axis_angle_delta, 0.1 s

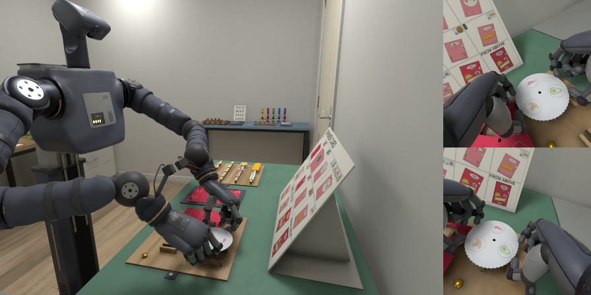R 586 -249 29, 8 33 -94, 99 -13 4, 18, tips 16 24 107, 17 70 108, 7 44 75, -10 40 66, -21 39 60. L 599 -150 30, 0 -34 -94, -99 13 -5, 18, tips 16 -24 106, 17 -70 107, 6 -43 74, -10 -40 66, -21 -39 60. Camera 798 -727 412, -31 92 -24, 95 31 -2

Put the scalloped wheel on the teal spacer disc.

right position: -1.0 4.6 0.8; rotation: 0.31 -0.36 0.88 0.2; gripper: 1.7; thumb: 0.2 0.1 0.0; index: 0.0 -0.1 -0.1; middle: 0.0 0.0 0.0; ring: 0.0 0.0 0.0; little: 0.0 0.0 0.0
left position: -1.1 4.1 0.8; rotation: -0.71 0.54 -0.45 0.2; thumb: 0.3 0.0 0.1; index: 0.0 0.1 0.0; middle: 0.0 0.1 0.0; ring: 0.0 0.0 0.0; little: 0.0 0.0 0.0
